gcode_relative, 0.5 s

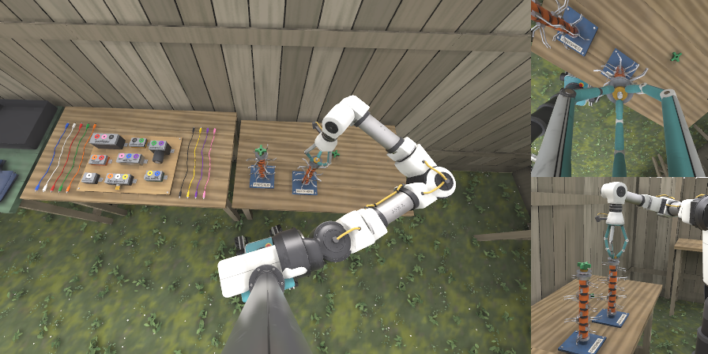R 376 -358 328, 0 0 -100, -26 -96 0, 24, tips 0 -18 199, 16 10 199, -16 9 198. Base. Camera 47 -26 1164, 35 -9 -93, -27 -96 -1

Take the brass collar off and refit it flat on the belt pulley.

G91 G1 X0.0 Y0.0 Z0.0 A0.0 B0.0 C0.0 S38.8
M100 (thumb) 0.0 -10.9 1.2
M100 (index) 13.2 7.6 2.2
M100 (middle) -13.7 7.8 2.3
